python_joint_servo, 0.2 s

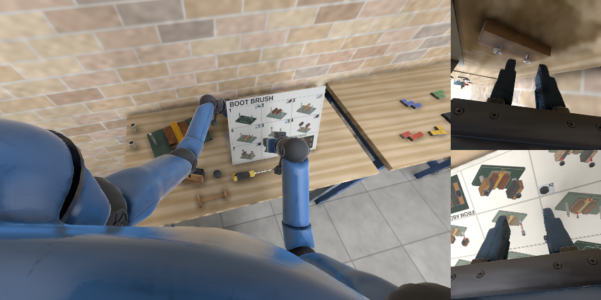R joints -20 5 121 0 -86 0, 541 -47 148, 60 22 -77, -34 94 0, 48. L joints 4 33 56 39 -58 -57, 750 149 47, 56 -49 -67, 65 76 -1, 30. Torso joints 709. Base. Head 17 59. Camera 95 19 769, 49 15 -86, 29 -96 0
right.servo_j([-0.351, 0.085, 2.105, -0.001, -1.495, 0.006])
right.gripper.move(0.048)
left.servo_j([0.077, 0.579, 0.974, 0.675, -1.005, -0.991])
left.gripper.move(0.030)
torso.move(0.709)
base.move(0.000, 0.000, 0.000)
head.move(0.292, 1.036)

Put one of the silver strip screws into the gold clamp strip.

left.servo_j([0.064, 0.612, 0.885, 0.690, -0.953, -1.019])
